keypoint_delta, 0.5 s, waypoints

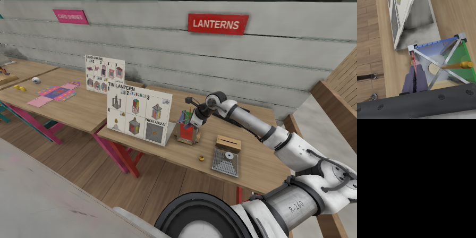R 43 475 420, -47 86 17, 33 -1 94, 3. Base. Camera 1406, 0 71 70, 100 0 0

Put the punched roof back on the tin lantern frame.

R500504501495500484505500512 B500500500
